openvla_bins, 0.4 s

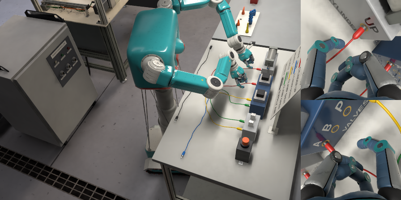R 574 -100 1757, 60 71 37, -60 9 80, 0, tips 0 16 97, 23 0 123, 0 -16 72, -23 0 123. L 653 -229 1851, 65 62 45, 69 -23 -69, 0, tips 0 -16 97, 23 0 123, 0 16 72, -23 0 123. Base. Camera 1437, -16 -64 -75

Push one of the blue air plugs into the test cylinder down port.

77 170 96 137 161 166 0 128 128 128 128 128 128 128 128 128 128 128 128 104 125 130 121 101 96 0 128 128 128 128 128 128 128 128 128 128 128 128 128 128 128
